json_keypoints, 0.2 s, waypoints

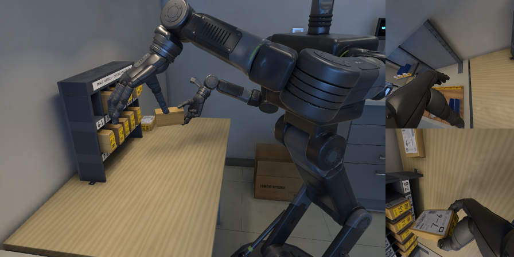R 308 -471 969, 90 41 -15, -4 -27 -96, 73, tips 16 3 124, 24 91 125, 6 91 125, -10 42 56, -22 42 51. L 565 93 1203, 0 0 -100, -100 0 0, 96, tips 15 12 123, 21 -106 124, 4 -106 125, -13 -107 122, -28 -104 102. Base. Camera 641 686 1412, -30 -87 -40, -94 33 -3
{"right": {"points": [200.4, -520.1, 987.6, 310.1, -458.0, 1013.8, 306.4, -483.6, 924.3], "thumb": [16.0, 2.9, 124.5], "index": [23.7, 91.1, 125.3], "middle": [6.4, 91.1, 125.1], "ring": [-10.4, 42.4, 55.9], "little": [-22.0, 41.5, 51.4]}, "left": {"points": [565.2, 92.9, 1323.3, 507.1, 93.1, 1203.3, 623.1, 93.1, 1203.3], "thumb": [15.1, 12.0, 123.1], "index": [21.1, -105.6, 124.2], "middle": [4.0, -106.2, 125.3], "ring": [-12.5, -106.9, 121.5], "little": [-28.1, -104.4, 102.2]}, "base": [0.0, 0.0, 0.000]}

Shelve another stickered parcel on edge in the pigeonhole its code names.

{"right": {"points": [209.0, -542.4, 979.9, 327.1, -512.4, 1013.2, 324.9, -520.3, 935.0], "thumb": [17.1, 25.9, 123.4], "index": [23.4, 78.2, 125.3], "middle": [6.2, 80.3, 124.4], "ring": [-10.7, 42.6, 55.6], "little": [-21.4, 41.1, 51.7]}, "left": {"points": [565.4, 92.8, 1323.3, 507.2, 92.9, 1203.4, 623.2, 92.9, 1203.2], "thumb": [15.0, 12.0, 123.1]}, "base": [0.0, 0.2, 0.000]}
